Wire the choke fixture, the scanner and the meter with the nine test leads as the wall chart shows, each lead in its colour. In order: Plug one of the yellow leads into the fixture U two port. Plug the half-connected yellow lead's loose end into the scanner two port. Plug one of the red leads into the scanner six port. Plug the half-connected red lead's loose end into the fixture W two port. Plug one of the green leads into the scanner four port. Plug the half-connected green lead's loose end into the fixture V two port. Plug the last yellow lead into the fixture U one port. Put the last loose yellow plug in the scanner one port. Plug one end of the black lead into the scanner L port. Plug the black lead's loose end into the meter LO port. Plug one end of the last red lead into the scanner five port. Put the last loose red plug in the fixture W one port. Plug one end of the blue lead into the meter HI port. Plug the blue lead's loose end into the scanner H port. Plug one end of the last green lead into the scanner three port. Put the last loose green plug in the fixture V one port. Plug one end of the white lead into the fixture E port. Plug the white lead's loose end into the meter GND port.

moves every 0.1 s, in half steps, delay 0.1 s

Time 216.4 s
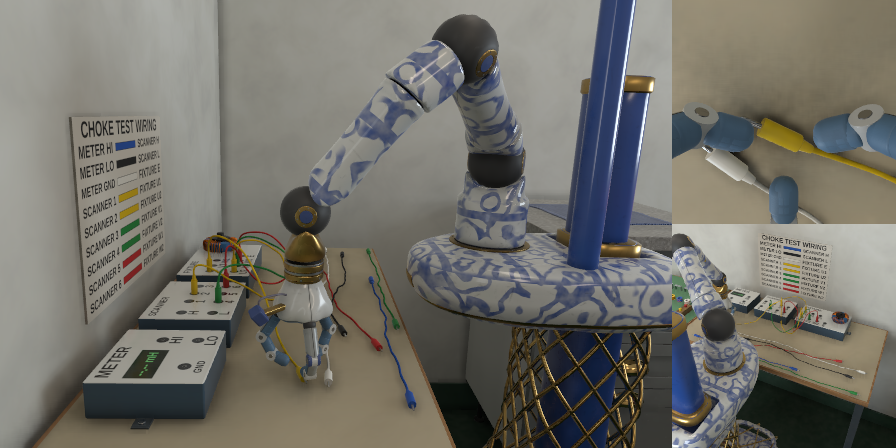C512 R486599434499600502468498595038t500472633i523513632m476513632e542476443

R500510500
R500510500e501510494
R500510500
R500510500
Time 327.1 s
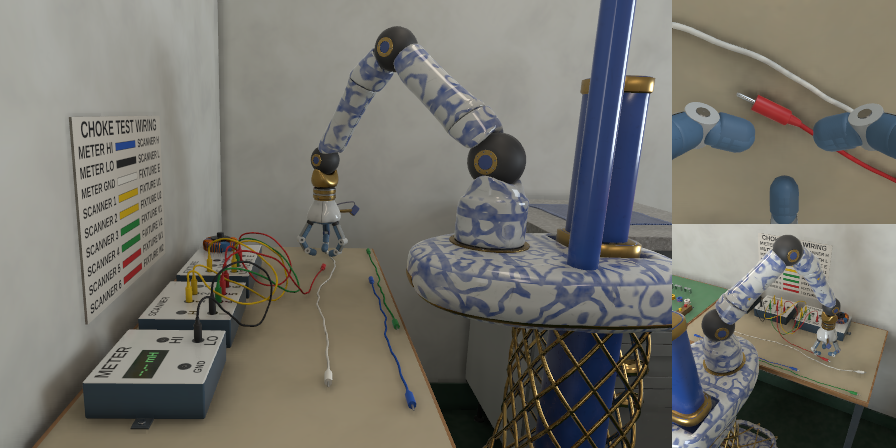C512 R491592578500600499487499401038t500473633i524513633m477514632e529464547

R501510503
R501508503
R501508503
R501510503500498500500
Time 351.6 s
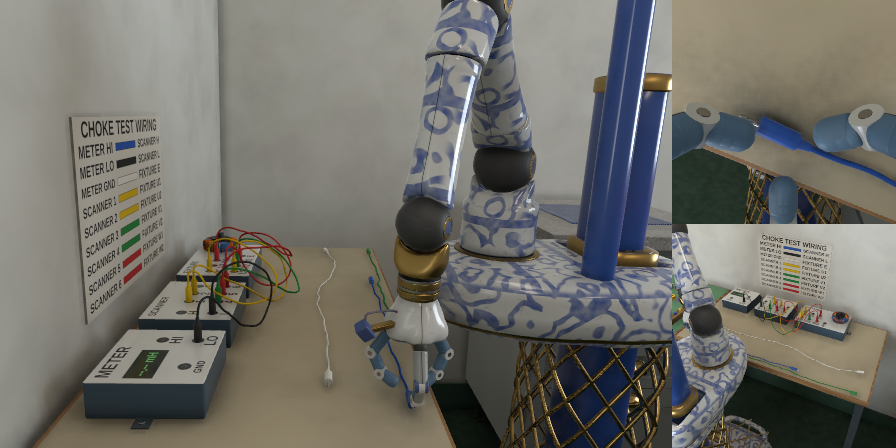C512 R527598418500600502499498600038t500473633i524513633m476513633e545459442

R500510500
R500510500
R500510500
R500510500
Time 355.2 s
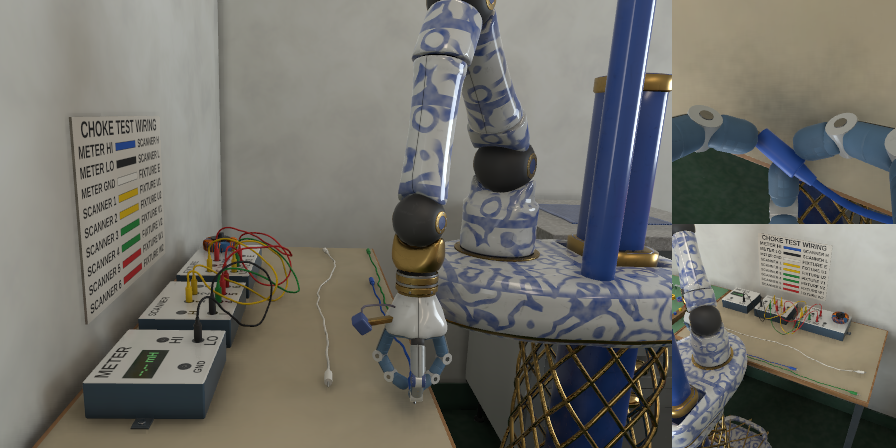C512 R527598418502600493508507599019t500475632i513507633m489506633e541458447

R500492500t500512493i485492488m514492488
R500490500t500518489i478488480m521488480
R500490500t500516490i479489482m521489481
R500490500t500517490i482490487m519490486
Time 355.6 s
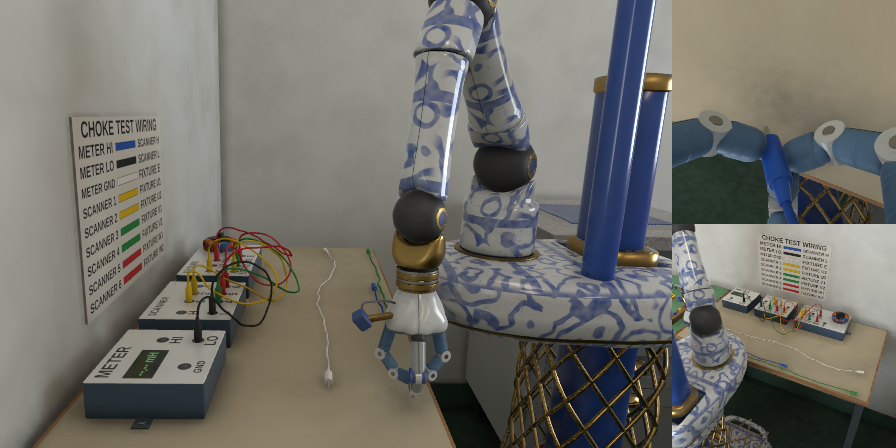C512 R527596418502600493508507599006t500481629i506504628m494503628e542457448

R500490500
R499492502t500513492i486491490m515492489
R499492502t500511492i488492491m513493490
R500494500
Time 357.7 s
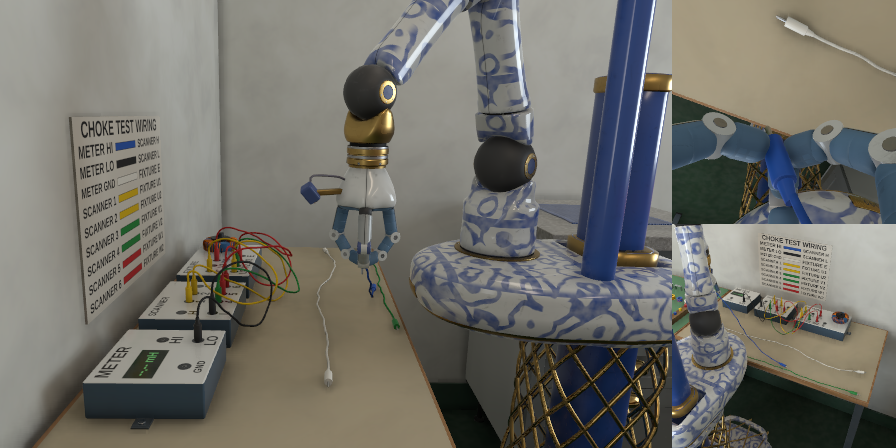C512 R502554434501600503507497600005t500482630i506504632m494503633e552442470

R394500507508500502500
R392500506508500502500
R394500507510500503500e435540478
R394500507507498504500
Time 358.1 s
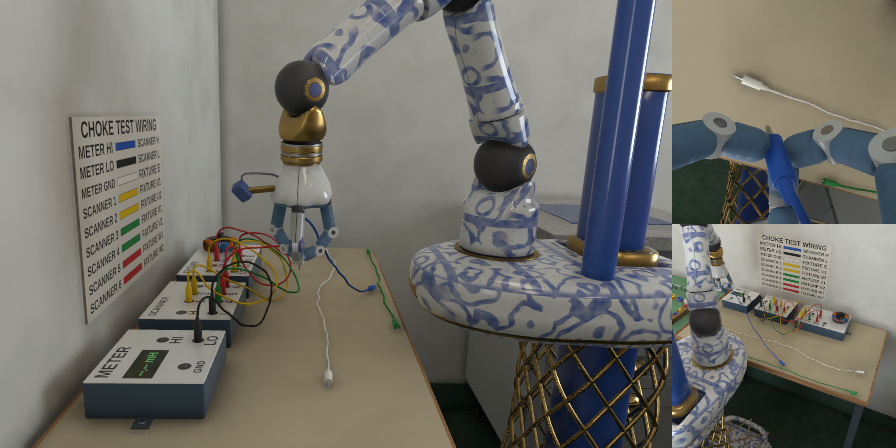C512 R479554436501600509507491599005t500482630i506504632m494503633e537450464

R394500507507498504500
R394500507507500504500
R394504507507500504500
R394510507507498504500
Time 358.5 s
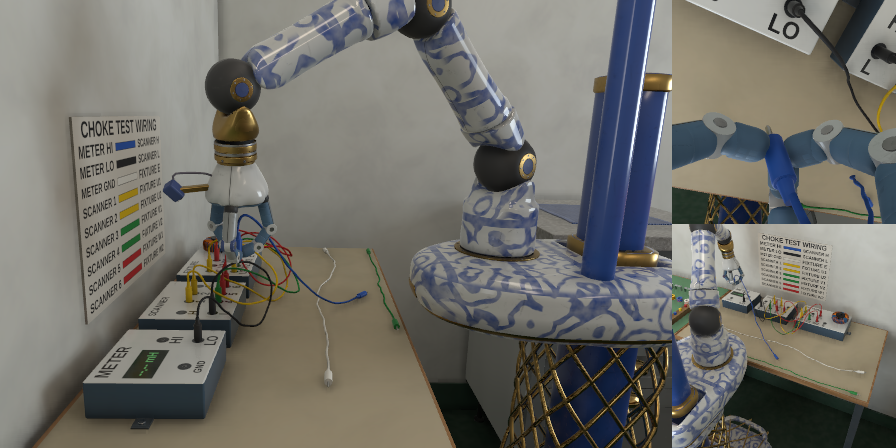C512 R456554438501599515507485599005t500482630i506504632m494503633e523463460

R398526507507498504500
R409546503505500503500
R432570502505500503500
R454590502
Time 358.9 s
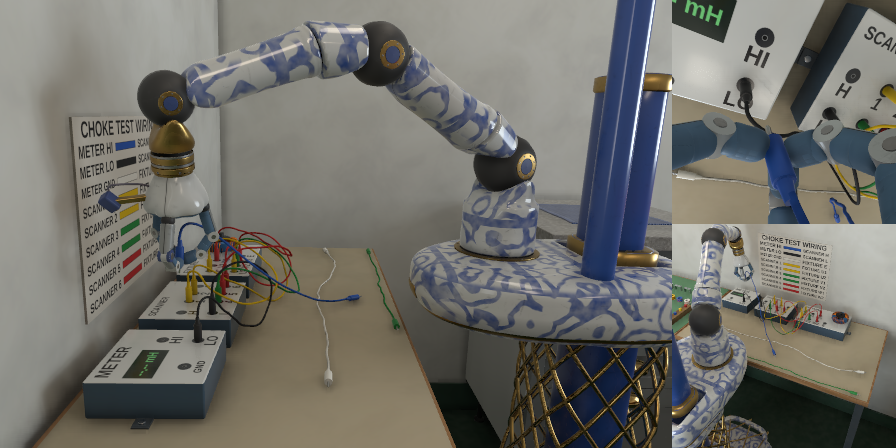C512 R435562440500598520506480598005t500482630i506504632m494503633e508485457

R478586500503498504500
R494574499
R499552497
R501532498
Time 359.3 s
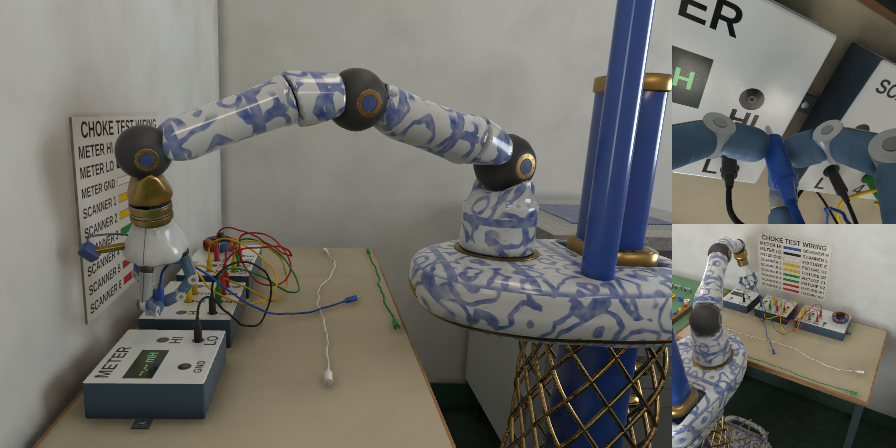C512 R431579440499598522506478597005t500482630i506504632m494503633e504496455

R500514500
hold
Rt500511493i493492494m511494492
hold
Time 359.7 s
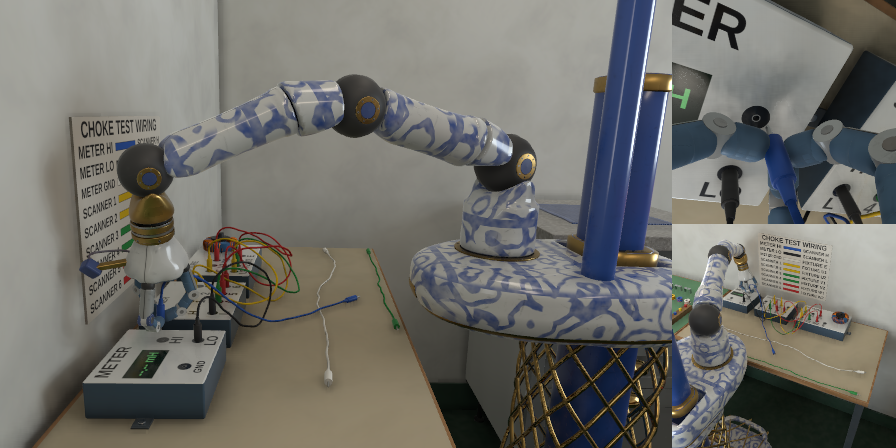C512 R431582440499598522506479597005t500482630i506504632m494503633e504496455

hold
R501500498503500499500
R502502496506502496500
R503506495513502493500
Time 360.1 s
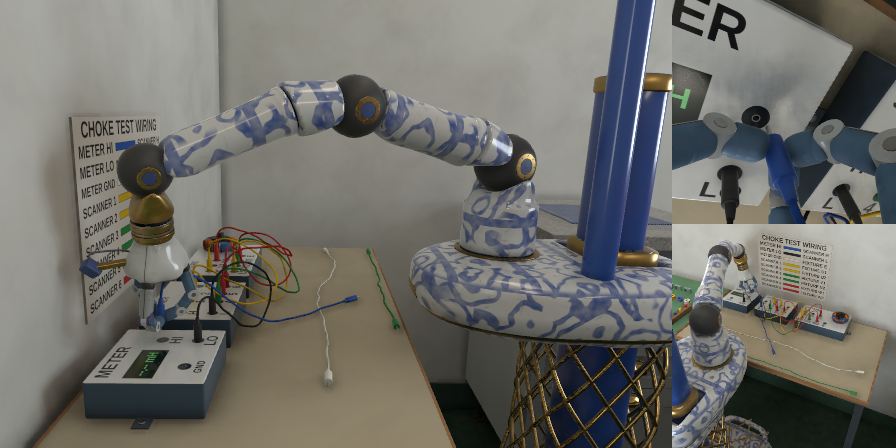C512 R431582440499597523506477597005t500482630i506504633m495503633e504499454

R504508493518502491500
R504506493516502495500
R504504496511502496500
hold
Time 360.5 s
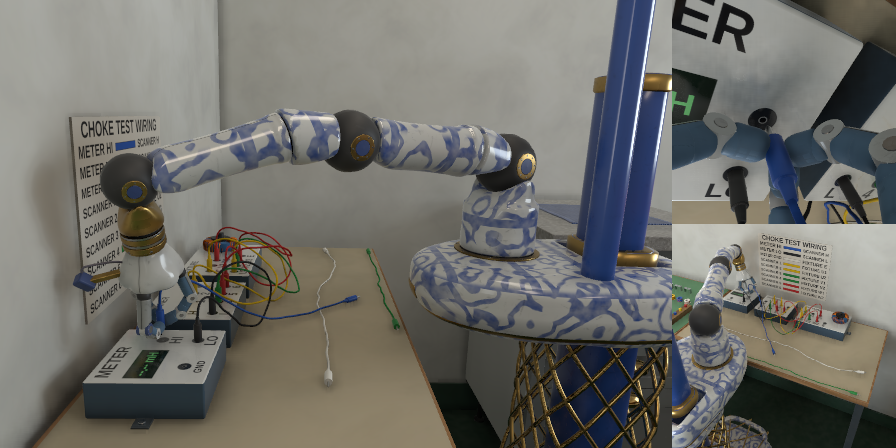C512 R431583439504595532506468594005t500482630i506504633m495503633e502511452

R502502501
hold
hold
R500500500
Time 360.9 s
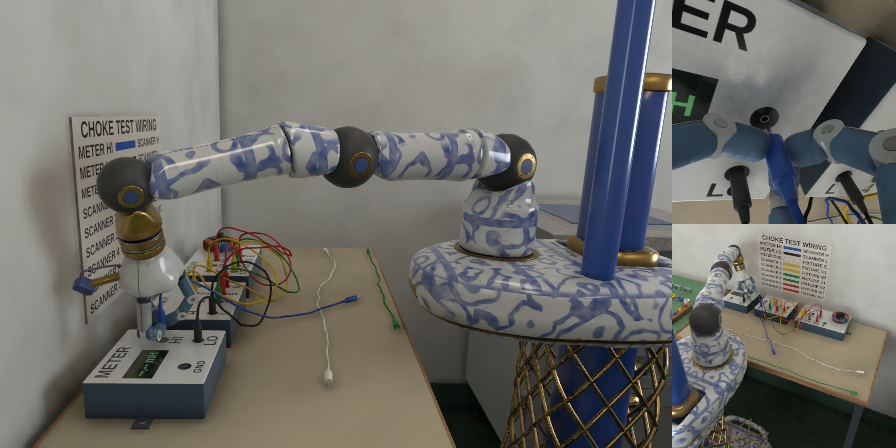C512 R432584439505594534506466594005t500482630i506504633m495503633e502516452

R498504499503500499500
R500506500
R502508501503500499500
R502508501e503492499
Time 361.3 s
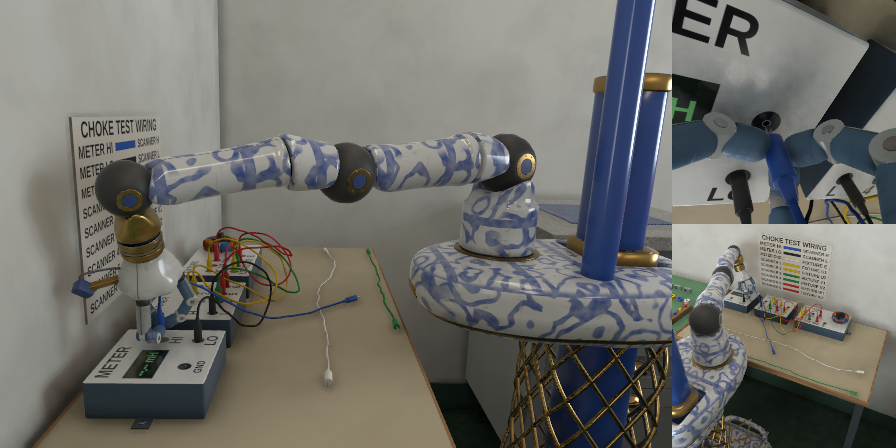C512 R432585439506593535506464593005t500482630i506504633m495503633e502523453

R502510501e503490499
R500508500
R500506500
R500510500
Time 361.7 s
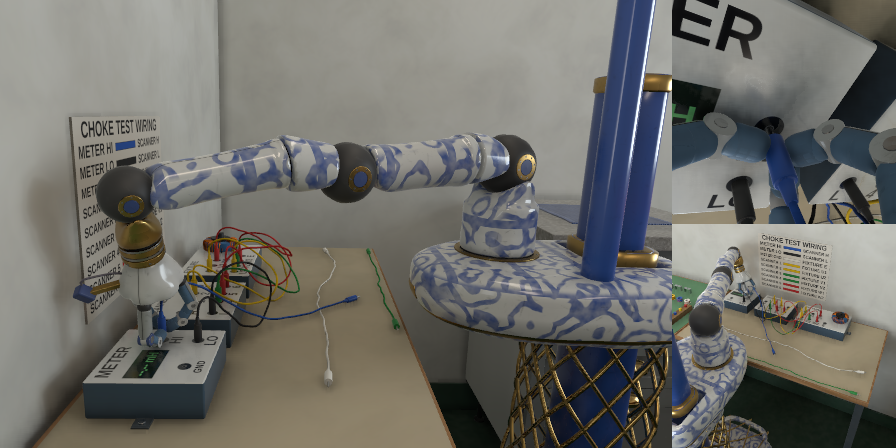C512 R432586439505593536506464593005t500483630i506505633m495503633e502523453

R500512500e500496500
R500512500500500500500
R500500500
hold
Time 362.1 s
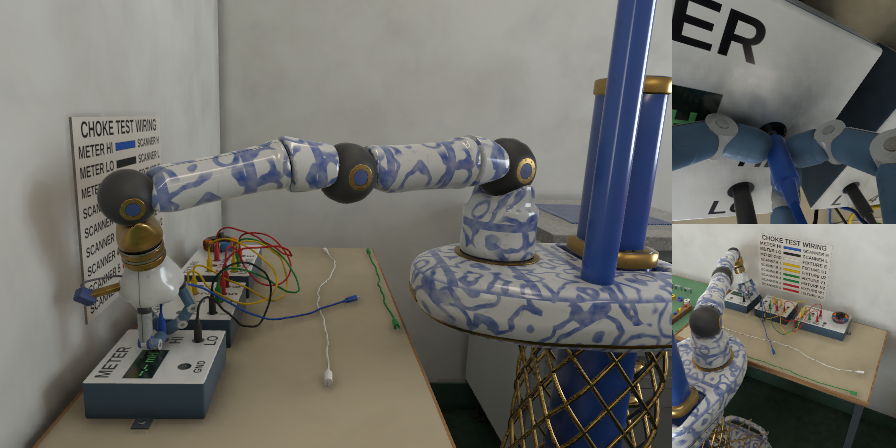C512 R432587439505593535506465593004t500483630i506505633m496504633e502523453

hold
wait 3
Rt500509494i492493494
Rt500505497i496496498m505497496
Rt500499500i499500500m501500500
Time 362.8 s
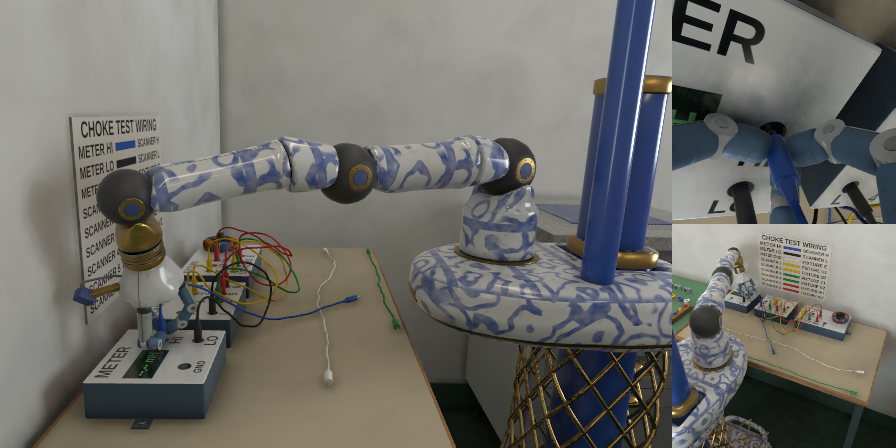C512 R432587439505593535506464593005t500483630i507505633m495504633e502523453

Ri501500500m499500500
Rt500498500i501500500m499500500
Rt500498500i502500499m498501499
Rt500496500i503501499m497501499
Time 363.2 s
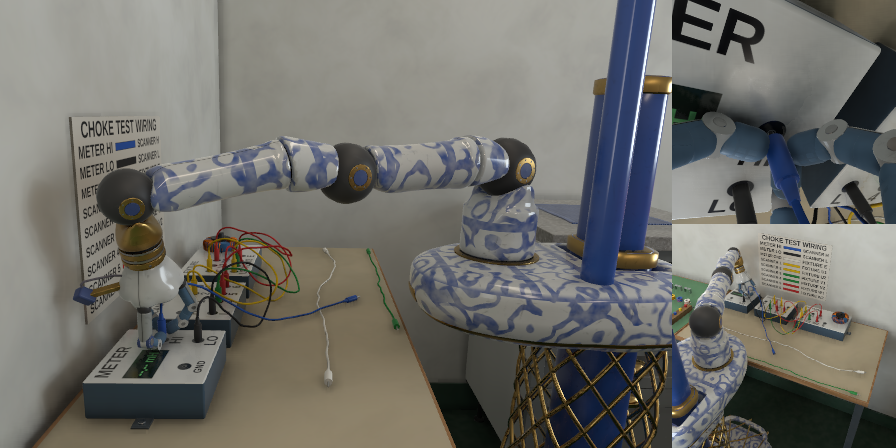C512 R432587439505593535506464593008t500482630i508506634m494505634e502523453

Rt500491502i511505499m489506499
Rt500490502i512505499m489506499
Rt500490504i508503500m491504500
Rt500491504i502501500
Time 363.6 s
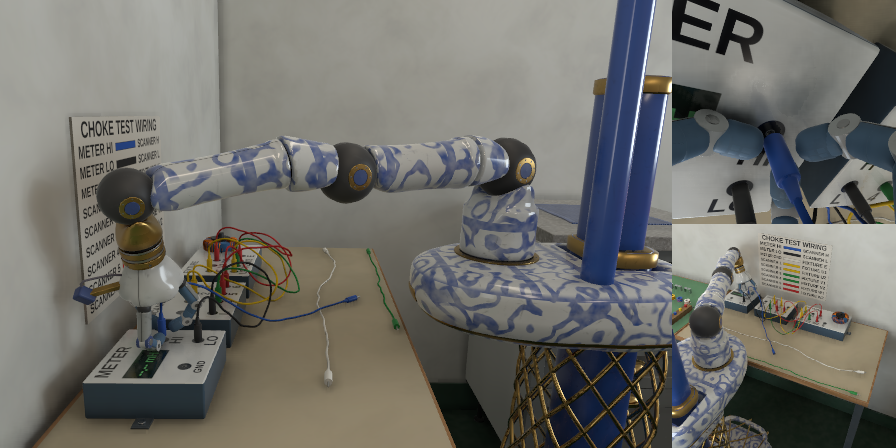C512 R432587439505594535506465593026t500476630i517510632m485510632e502522453

Rt500492504m499500500
Rt500493504
Rt500494503
hold
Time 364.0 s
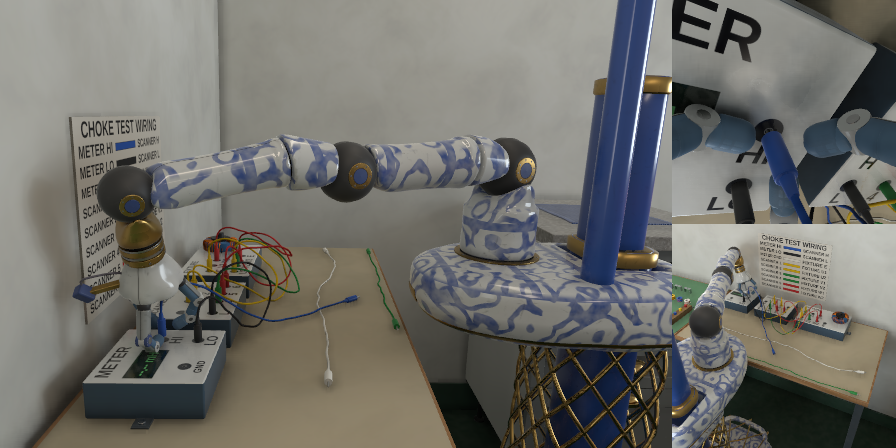C512 R432586439505594534506465594029t500473633i518511632m482510633e501522453

hold
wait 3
R499506497496500500500
R498504495484498501500
R499496497474498503500
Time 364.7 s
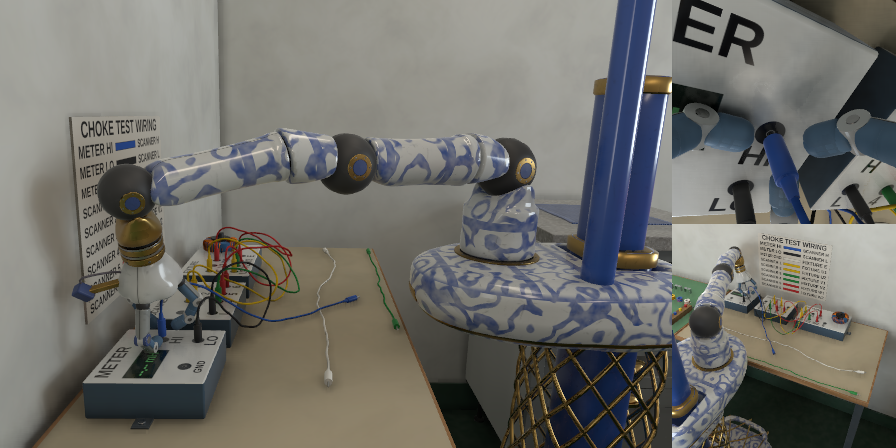C512 R431587438505596529506471596030t500471633i518511632m482510633e501513454

R503482499467498503500t500497502
R503474499466498505500t500503500
R502474501469500504500t500504499
R501482503479500503500t500503498i496497500m504498500
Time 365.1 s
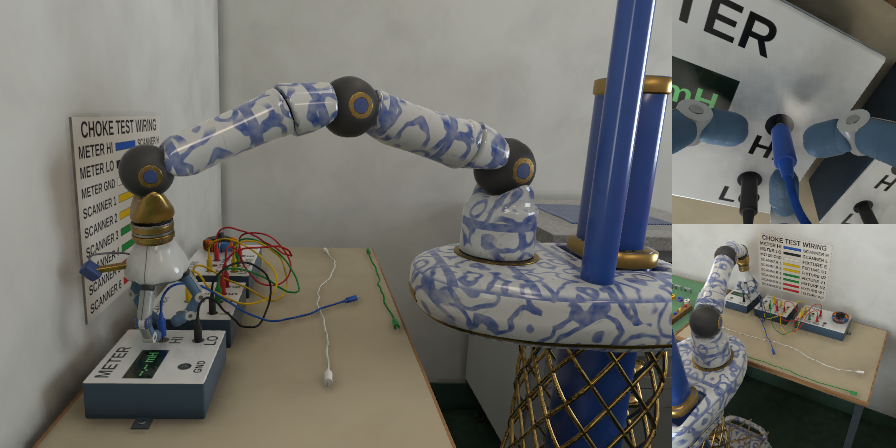C512 R431583437501600505506495600031t500471634i518511632m482510633e502494464

R499490502488500501500t500503498
Rt500508499m504498500
Ri496498500m504497500
Rt500506500i496498500m504497500
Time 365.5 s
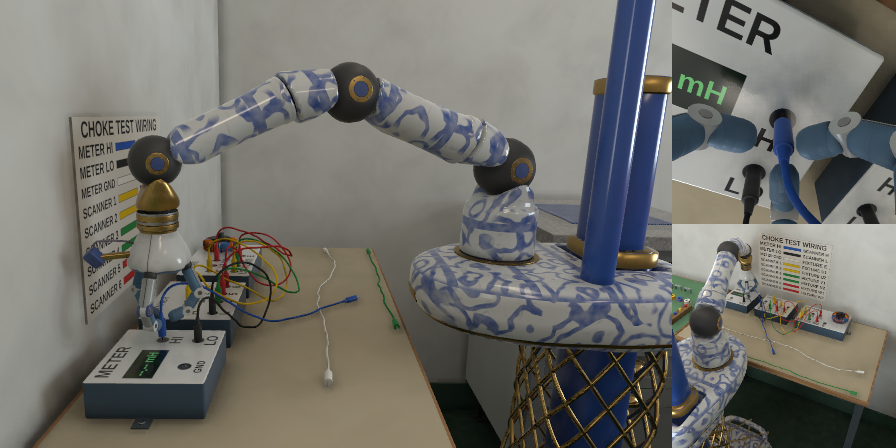C512 R431581437500600500506500600020t500478633i514508632m487508633e502491466

Rt500505500i496498500m504497500
Rt500505500i496498500m505498500
Rt500505500i496498500m505498500
R500502500t500505500i498499500m505498500
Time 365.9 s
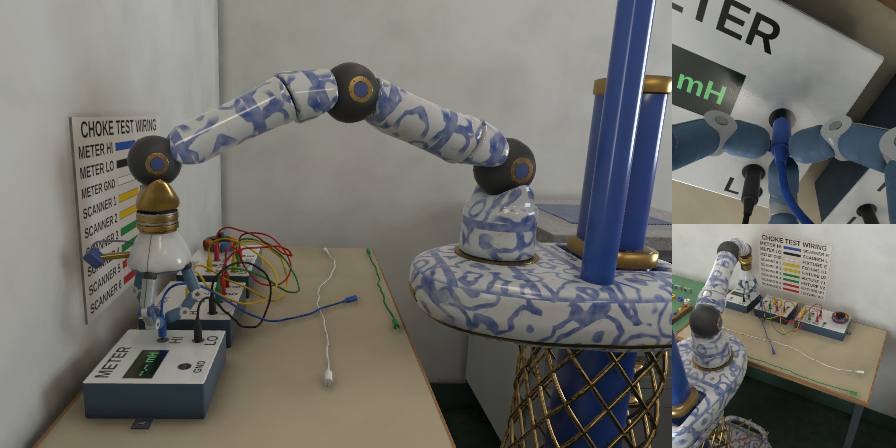C512 R431581437500600500506500600009t500484633i510506633m491505633e502491466

Rt500505500i501500500m499500500
R500504500t500503498i496497497m504497497
R500508500i494497496m505497495
R500512500
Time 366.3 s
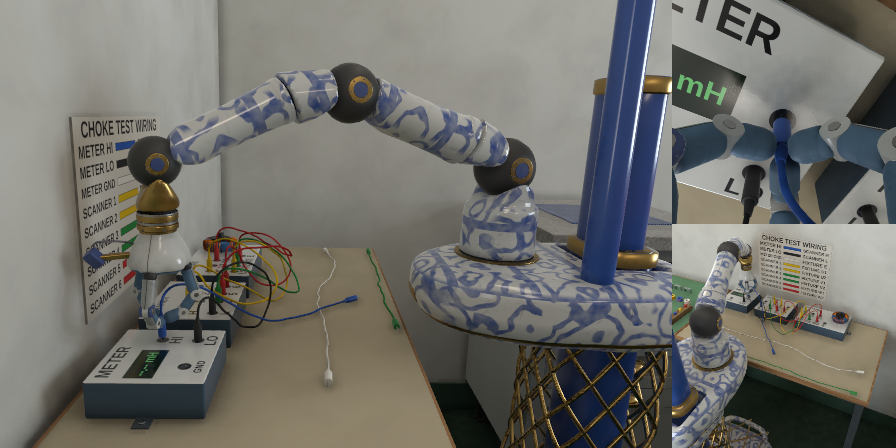C512 R431582437500600500506500600007t500486633i509505632m492505633e502491466

R500514500
R500516500t500503498m506497497
R500518500t500504498i493496496m507496497
R500520500
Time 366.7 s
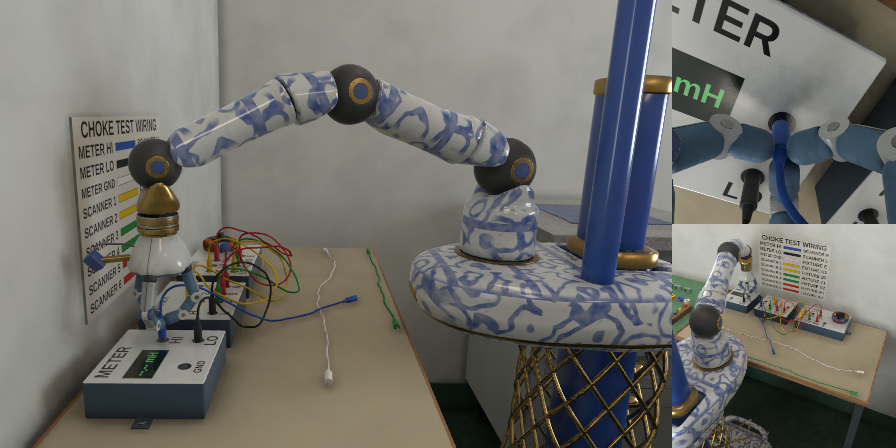C512 R431583437500600500506500600007t500485631i509506632m492505632e502492466

R500522500i492495495m508495495
R501520498t500505499i491494494m509494494
hold
Rt500506498i490493493m510494493
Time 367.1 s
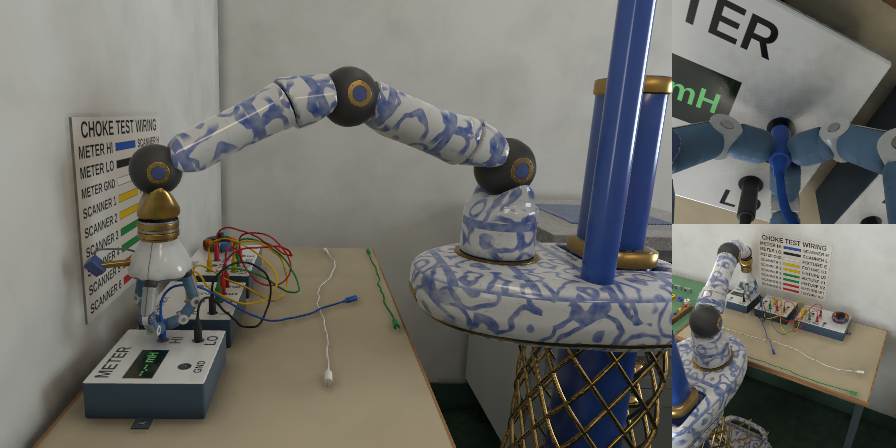C512 R431584437500600500506500600007t500486631i509506632m492505632e502493466

Rt500507497i489493492m511493491
hold
R501508498t500503499i494496497m505496497
R501506498t500499500i499500500m500500501
R501502498i501500500m499500500
R501500498t500498500i502501500m498501500
R501498498t500498500i503501500m498501500
R500496500t500496500i503501500m497502500
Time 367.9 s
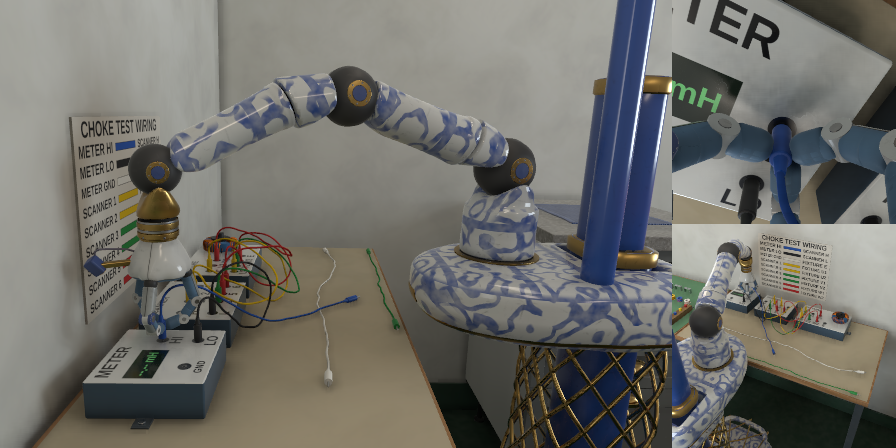C512 R431584437500600500506500600010t500484631i510507632m491506633e502492466

R500496500t500494501i508504500m490505500
R500496500t500496501i507503500m492504500
Rt500499501
hold
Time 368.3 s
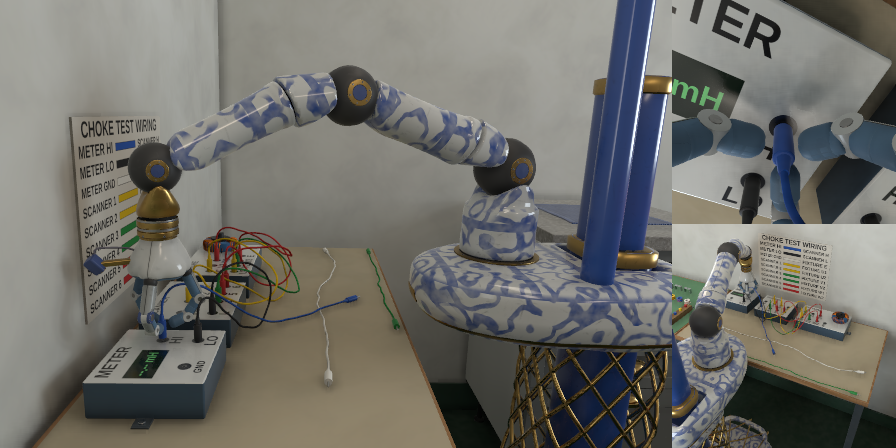C512 R431584437500600500506500600025t500479632i517510632m483510633e502492466

hold
R500496500
R500492500
R499492502
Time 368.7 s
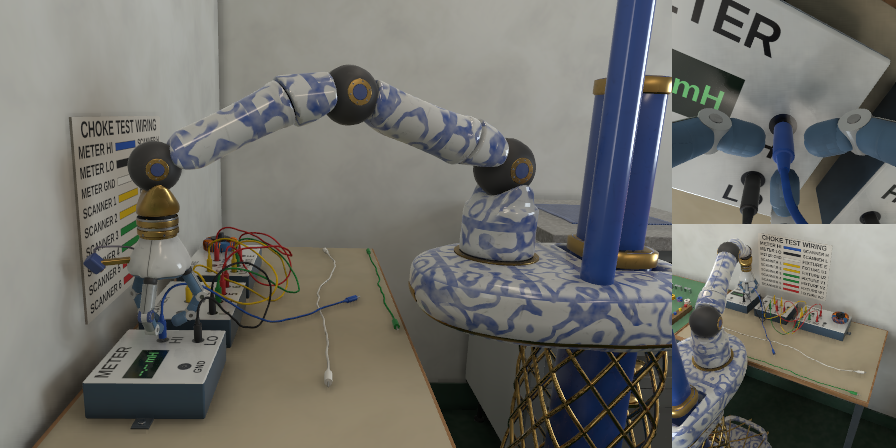C512 R431583437500600500506500600026t500479633i518511632m482511633e502492466

R499492502
hold
hold
Rt500503500i498499500m503498499
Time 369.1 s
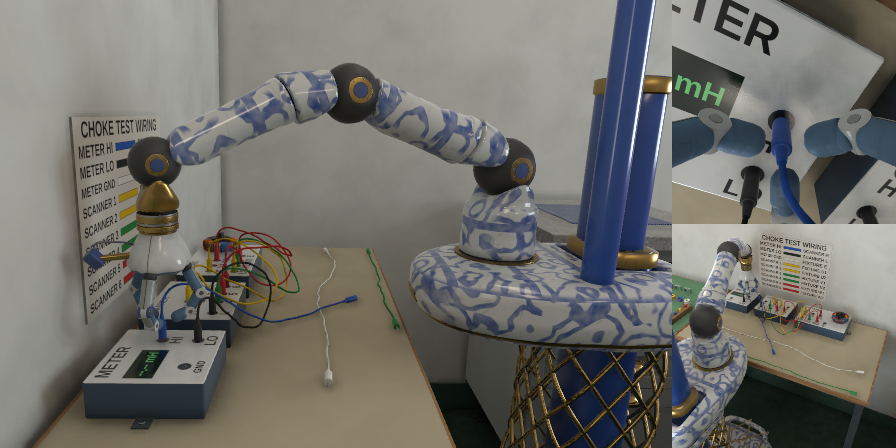C512 R431582437500600500506500600026t500479633i518511632m482511633e502491466

Rt500505500i496497500m505497499
Rt500505500
Rt500504500i496497500m504497500
Rt500504500i496498500m504497500
Rt500504500i496498500
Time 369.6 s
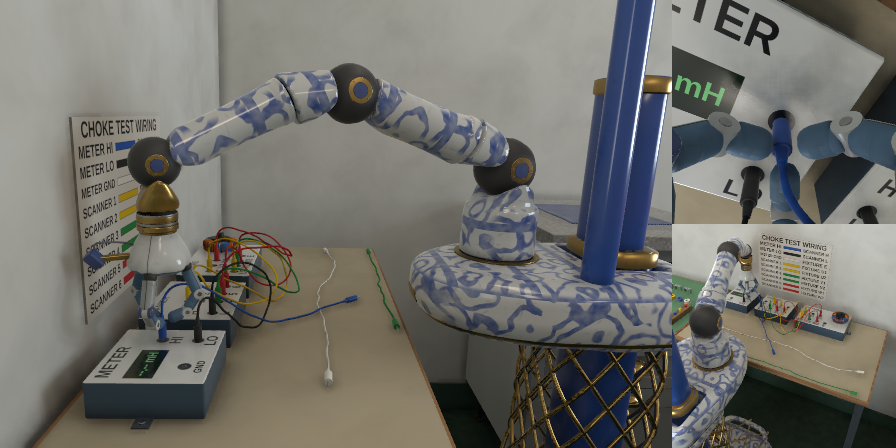C512 R431582437500600500506500600015t500485633i514508632m487508632e502491466

Rt500504500i496498500m504498500
R500500500t500499500i496498500m504498500
Ri496498500m502499500
Rt500503498i496498497m503498497
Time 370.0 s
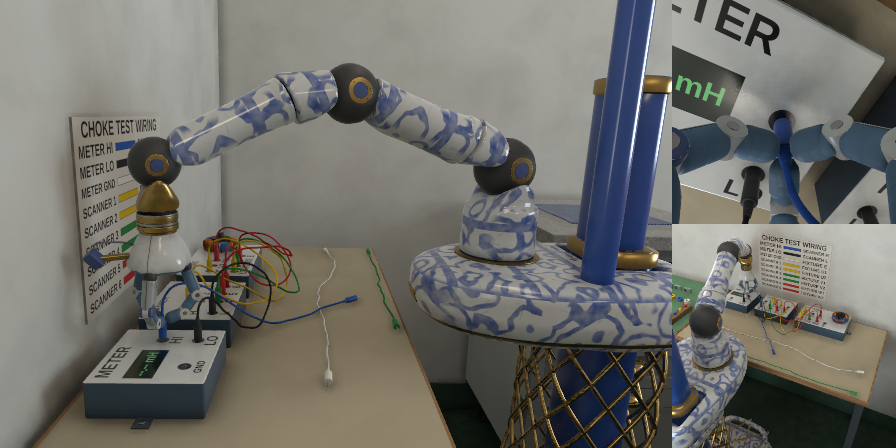C512 R431582437500600500506500600008t500487633i511506633m490506633e502491466

Ri496498496m504498496
hold
hold
Ri497498498m504498498
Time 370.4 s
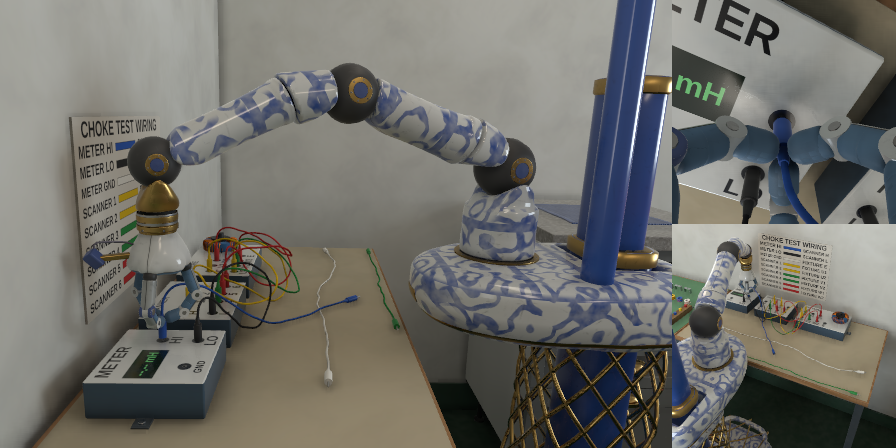C512 R431582437500600500506500600007t500488632i510506632m491506632e502491466

hold
R500502500
Rt500503498
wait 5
R500504500
R500508500
R500512500
R500518500
R500522500t500504498i496497498m504497498
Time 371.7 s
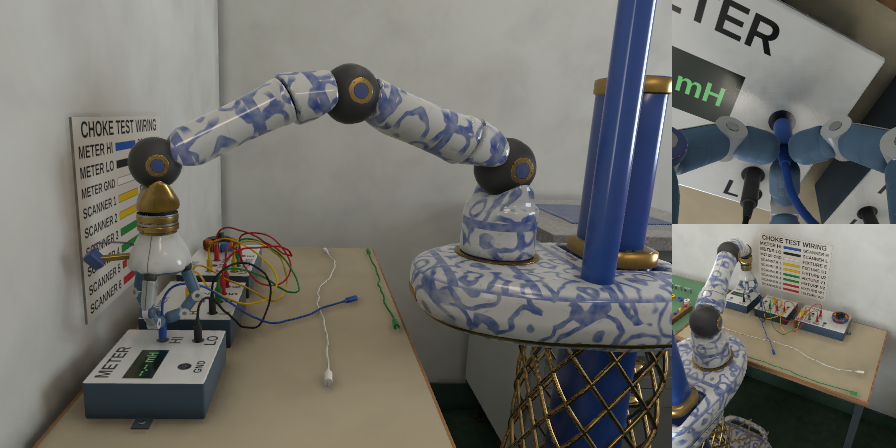C512 R431582437500600500506500600007t500488631i510506631m491506631e502492466

R500524500i495497497m505496497
R500520500
hold
R500520500
Rt500505498i493496497m506496497
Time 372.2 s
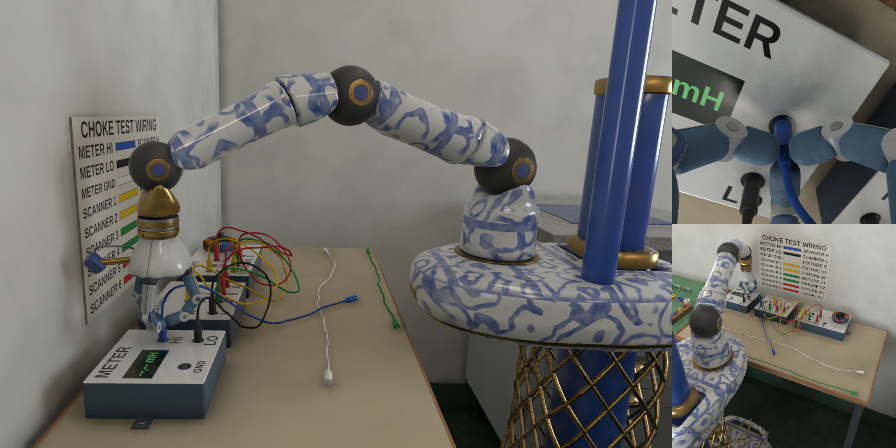C512 R431583437500600500506500600007t500488631i510506630m491506630e502492466

Rt500506498m507495496
Rt500504498i494496497m506496497
R499516502t500501499i498499499m502499499
R499514502t500499500i501500500m499500500
R499512502t500499500i501501500m499501500
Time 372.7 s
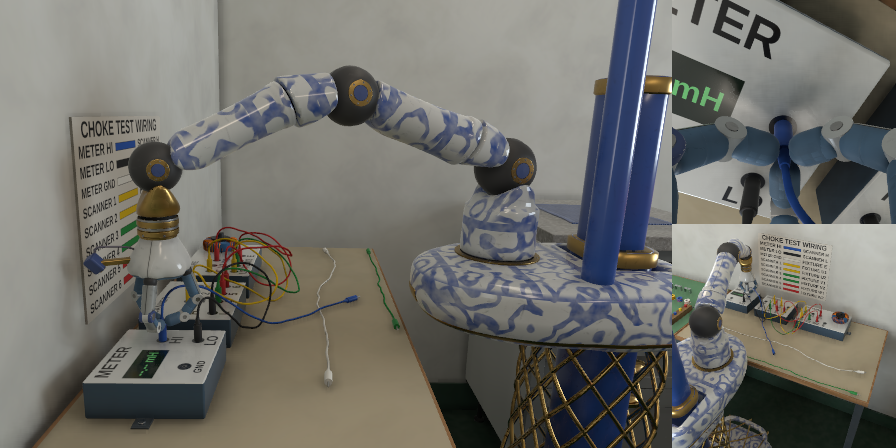C512 R431584437500600500506500600008t500488630i510506630m490506630e502493466

R500508500t500498501i502501501m498501501
R500504500t500497501i503502501m498502501
R500498500t500493501i506503501m494503501
R499488502t500487502i511506501m488506501
